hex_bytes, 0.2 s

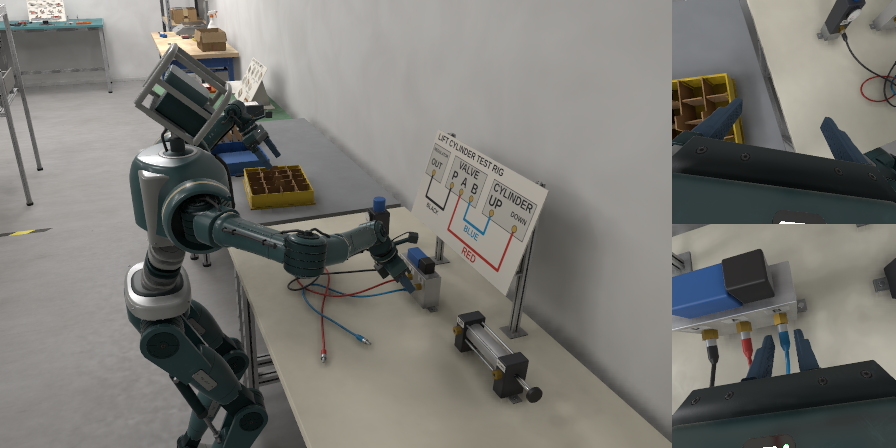R 203 834 1340, 51 84 18, 34 0 -94, 28. L -214 674 1897, 59 80 -9, -15 1 -99, 110. Base. Camera 907, 0 44 90, 100 -1 0

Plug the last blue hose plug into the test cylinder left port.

7FF8127067D3803846BE4800800800800800800000800800800
